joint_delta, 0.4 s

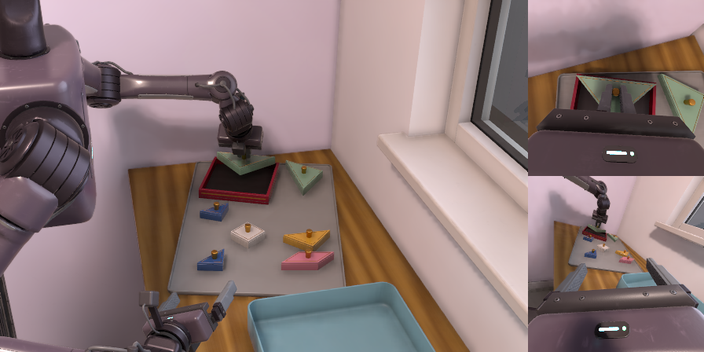R joints -45 14 27 120 -71 25 156, 297 -157 154, 54 84 -7, 78 -46 43, 110. L joints 28 52 -29 79 -64 -67 -35, 534 503 71, 23 55 -80, 92 -39 0, 14. Torso joints 740. Base. Camera 137 -1140 959, 23 84 -49, 97 -26 1

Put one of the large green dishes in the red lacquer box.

L497510474498545516481486 B500500500
